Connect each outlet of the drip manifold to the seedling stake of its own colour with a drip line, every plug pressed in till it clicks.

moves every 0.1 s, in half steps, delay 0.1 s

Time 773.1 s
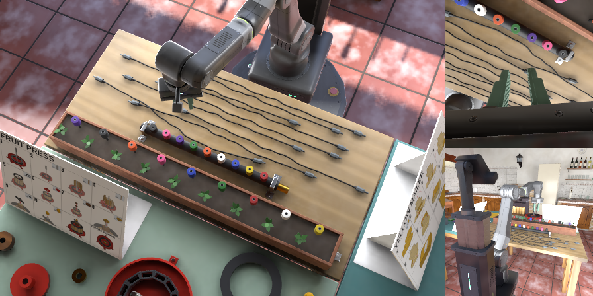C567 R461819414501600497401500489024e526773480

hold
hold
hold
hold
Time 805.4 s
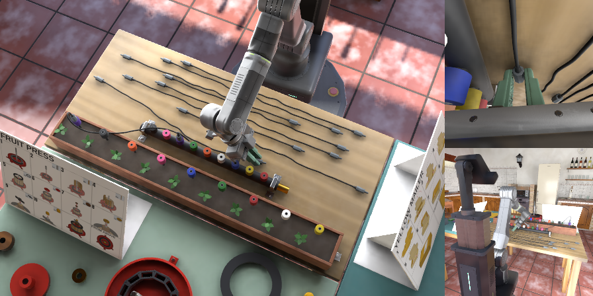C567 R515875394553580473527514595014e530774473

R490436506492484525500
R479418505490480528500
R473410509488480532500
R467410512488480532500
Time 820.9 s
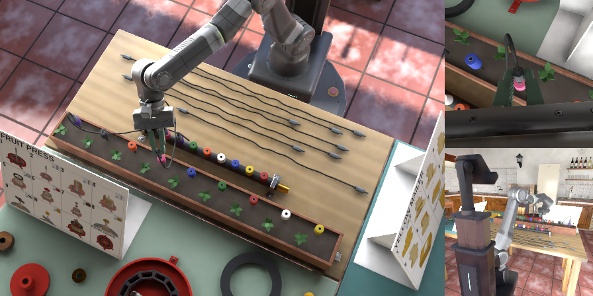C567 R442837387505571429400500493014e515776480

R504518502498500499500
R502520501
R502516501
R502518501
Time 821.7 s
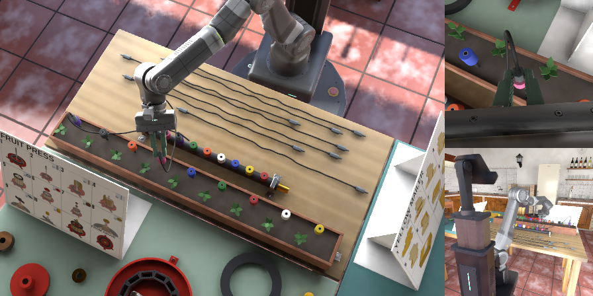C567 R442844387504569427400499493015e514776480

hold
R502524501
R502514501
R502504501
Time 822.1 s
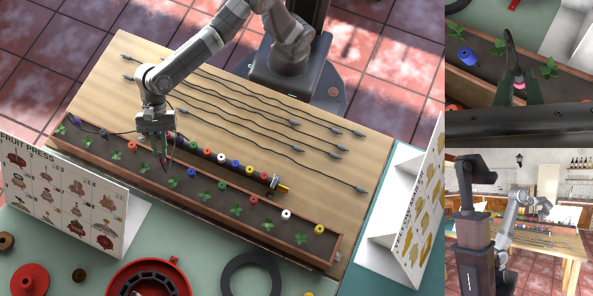C567 R442844387505568427400500493014e514776480

R502498501
R502496501
hold
hold
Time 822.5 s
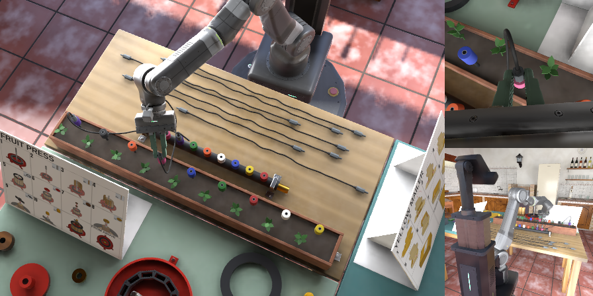C567 R442844386505570429400500493014e514777480

R501496503500500500510
hold
hold
hold
R503492508
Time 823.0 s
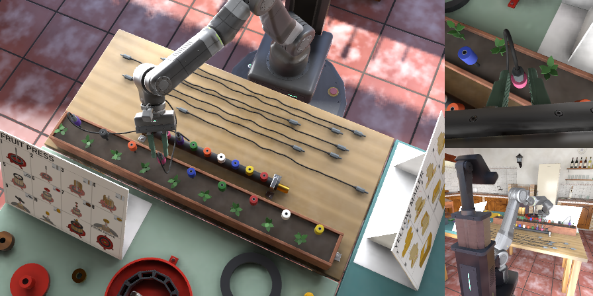C567 R442844387505570429400500493024e514776480

R503478520
R505458539499504502500
R511440557499512502500
R525434569500518500500
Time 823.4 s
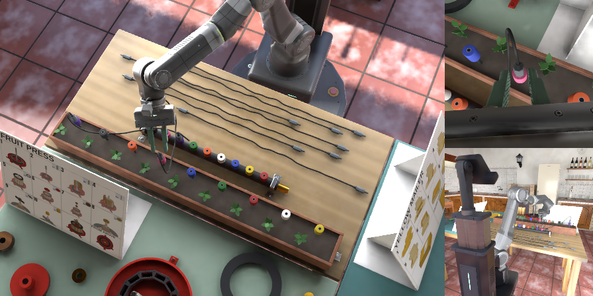C567 R442839391504570429400500494024e516775483

R541440573502524501500
R554466575503526499500
R562498577501526498500
R552538565500526500500
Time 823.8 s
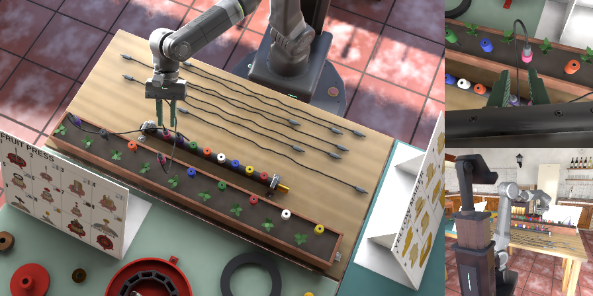C567 R450828406492570429401500511024e532768497

R537572546502526501500
R520588522503526499500
R505584503500526500500
R497568492500524500500
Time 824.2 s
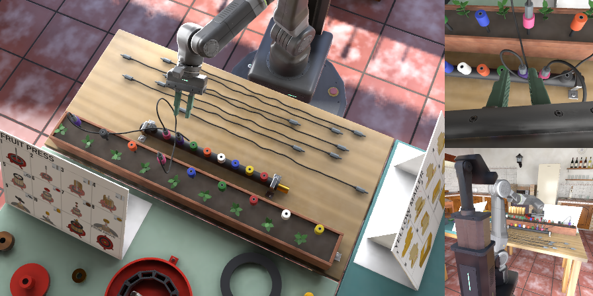C567 R458841417479570432405500530024e543766506

R497544489502518501500
R497520492502512501500
R498506495
hold
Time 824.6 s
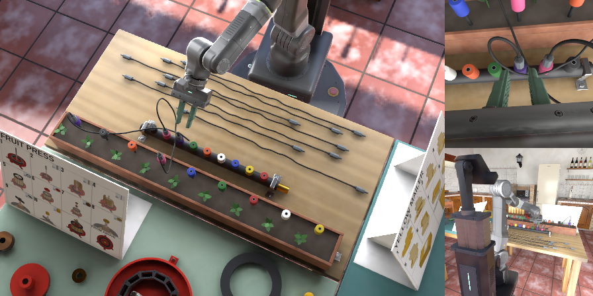C567 R458851415469571436410500543024e541766503

hold
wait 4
R499500502
hold
hold
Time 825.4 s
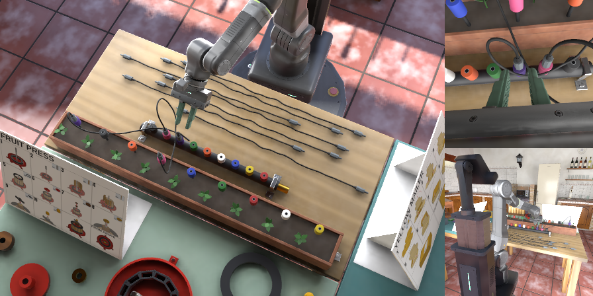C567 R457851415469571437410500544024e541766502

hold
R496512487
R491526475
R488530471
R490524477
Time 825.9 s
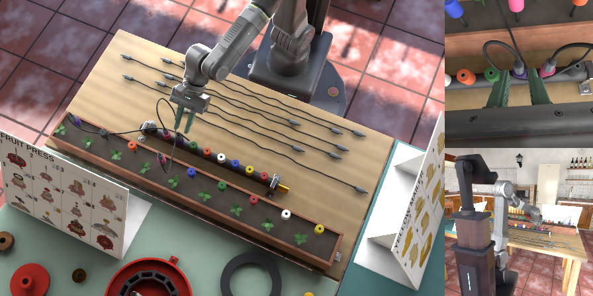C567 R456855411469571437410500544024e538767499

R494516486
R497510492
hold
hold
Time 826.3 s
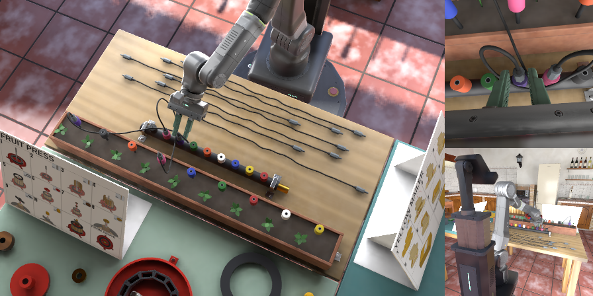C567 R454858408469571437410500544024e535768495

R501498503500500500476
hold
hold
hold
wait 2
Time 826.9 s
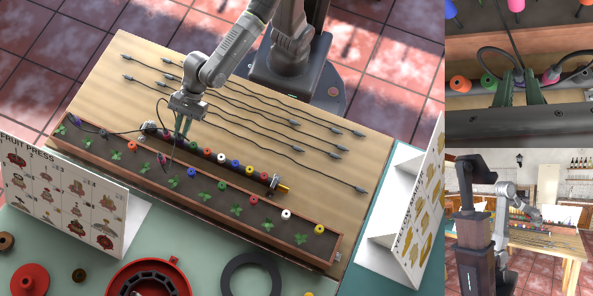C567 R454858408469571437410500544015e535768495

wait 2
R500492500
R500484500
R500474500
R502470501
R502478501
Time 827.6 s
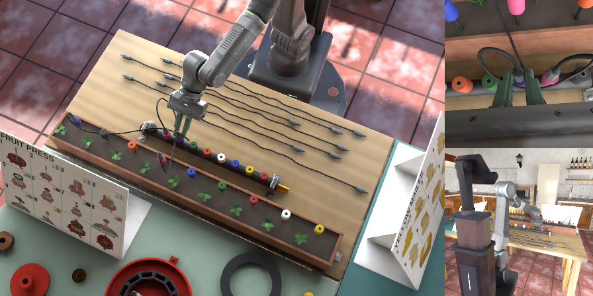C567 R454856408469571437410500544014e535767496

R502484501
R502490501
hold
hold
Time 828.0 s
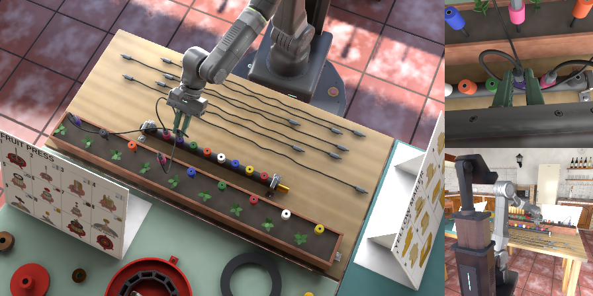C567 R454852408469571437410500544014e537767497

hold
hold
R500508500497500501500
R500518500495500502500
R501522503
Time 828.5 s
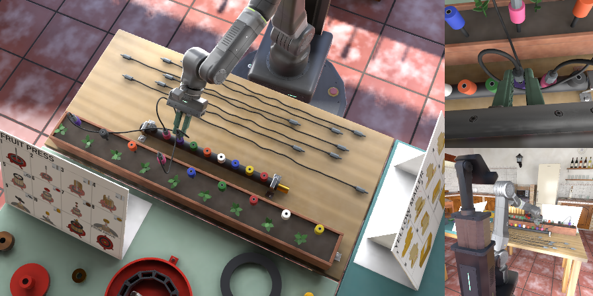C567 R454854408469570436410500544014e536767497

R502520501
R500520500
R500524500
R500528500
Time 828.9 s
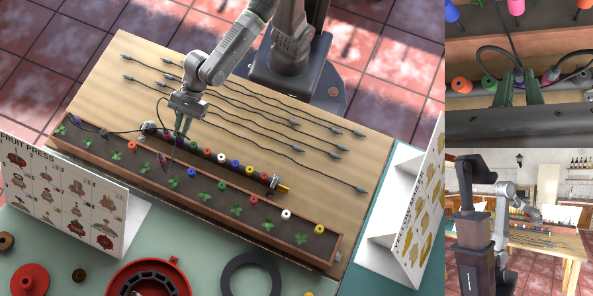C567 R454858408468569435410500544014e535767496

R500534500
R500528500
hold
R502522501
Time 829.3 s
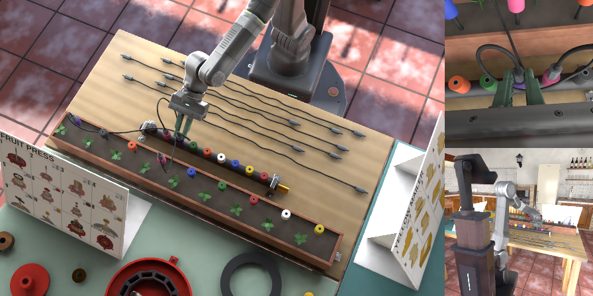C567 R454859408467567433410500544015e534768495

R502514501
R502506501
R500500500
R500498500
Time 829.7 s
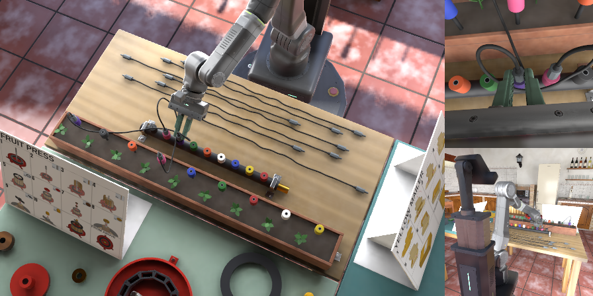C567 R454859408468568434410500544014e534768495

hold
hold
R502498501
R502496501
hold
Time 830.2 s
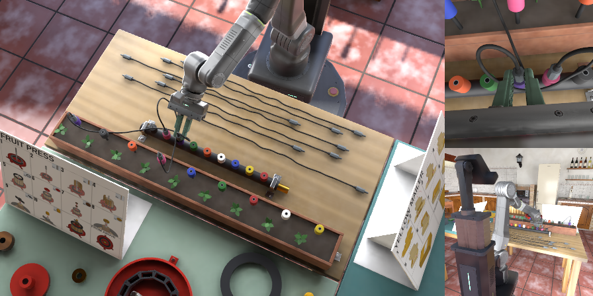C567 R454859408469569435410500544014e534768495

hold
R502496501500500500510
hold
hold
hold
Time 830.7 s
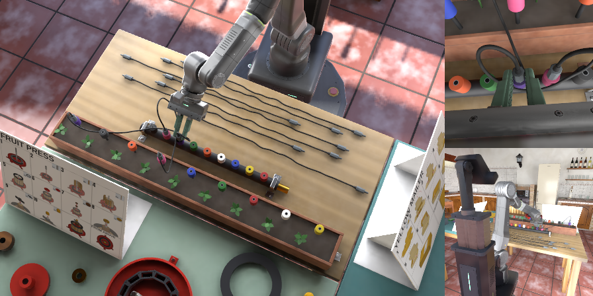C567 R454858408469569435410500544024e534768495

R503496504
R506490510
R509480518505496503500
R512468524513490505500
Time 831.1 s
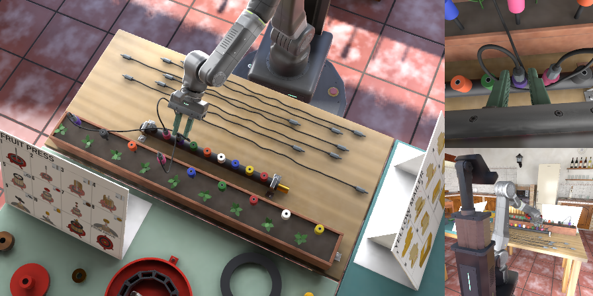C567 R455857409469570435410500543024e536767497

R512458529523484507500
R512454529528480510500
R509452525530478511500
R508452524531478509500
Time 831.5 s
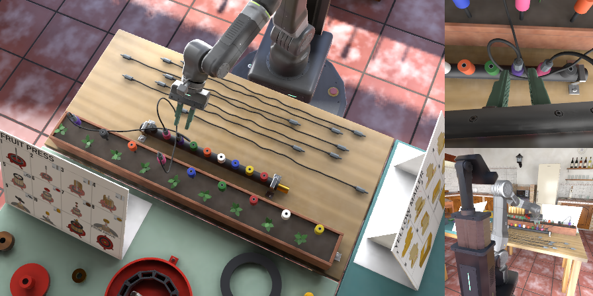C567 R457849414471577443406489533024e540766501

R506452523531478509500
R505450521531478509500
R504450522528478510500
R501452523528478510500
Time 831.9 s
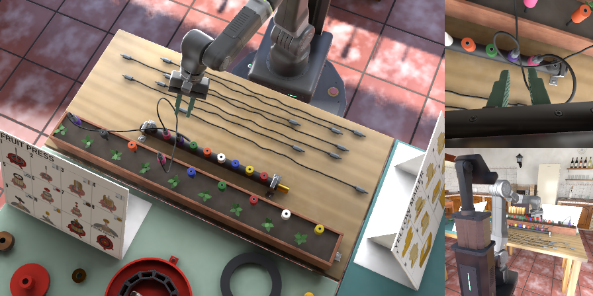C567 R458839419474586457404477513024e542766503

R501456528531478509500
R503460533531478509500
R504476540530478511500
R504498545530478511500
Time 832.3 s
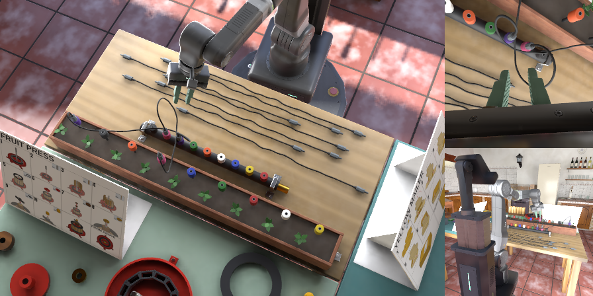C567 R458829425473592473405469490024e542766503

R504520540531480509500
R502536530531480509500
R502546522530478511500
R502550514530478511500
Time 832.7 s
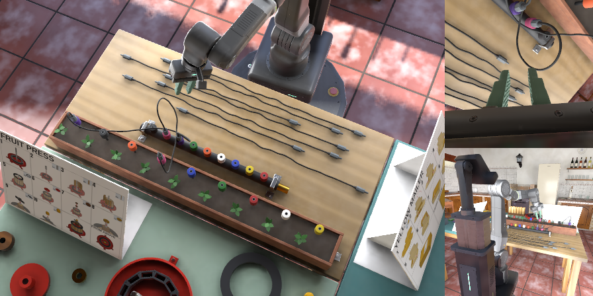C567 R459834434468594492412467465024e543766503

R501552512530478511500
R500552509531478509500
R501552507531478509500
R500552504530478511500
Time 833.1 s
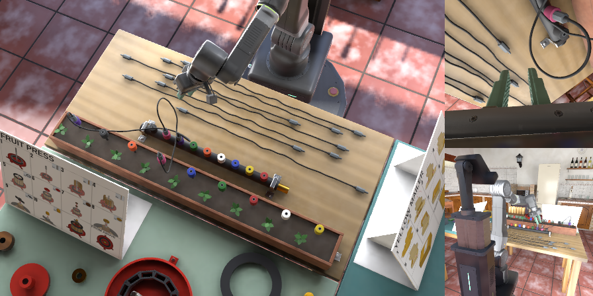C567 R459844437461592505421470447024e541766499

R500552504530478511500
R498552504528478510500
R497552505529478508500
R495552504531478509500
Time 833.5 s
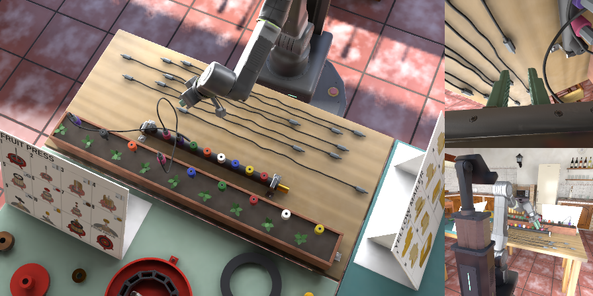C567 R458855437452586519434479428024e538768492

R495548504530478511500
R495542504530478511500
R495532504527480509500
R496522503521484507500
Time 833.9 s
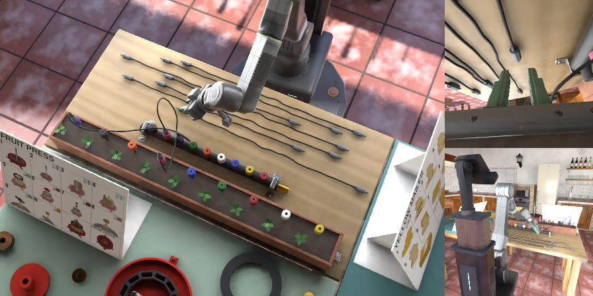C567 R457866438442576529448492415024e535770483

R496512503513490505500
hold
hold
R502498501
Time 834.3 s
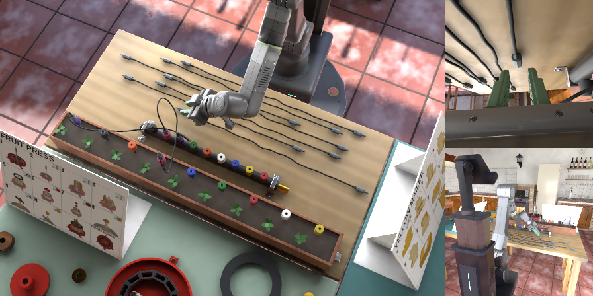C567 R457869438437571532455500411024e533772479

hold
R498506504
R491520509
R488528510
R492526507
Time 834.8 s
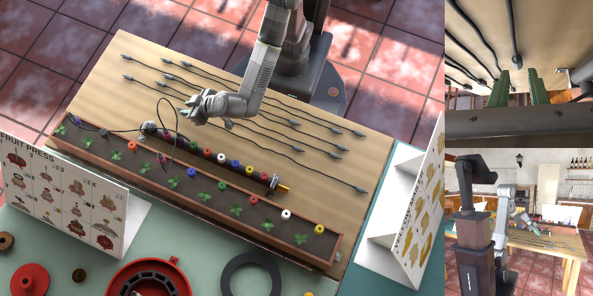C567 R456871439437571532455500411024e533772478

R495518504
R499510502
hold
R502500501
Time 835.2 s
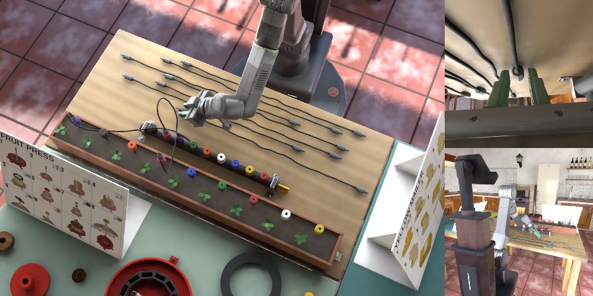C567 R454875440437571532455500411024e531773476

R502500501500500500476
hold
hold
hold
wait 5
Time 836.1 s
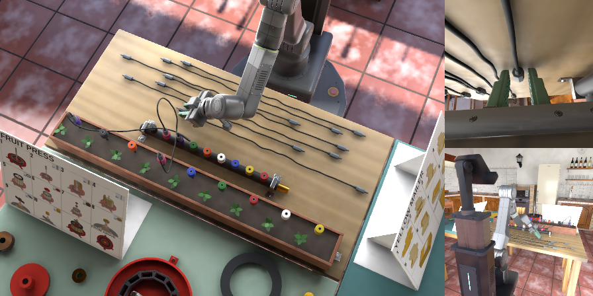C567 R454876440437571532455500411016e531773476

hold
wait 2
R500484500492506498500
R502464501482514495500
R502436501475518492500
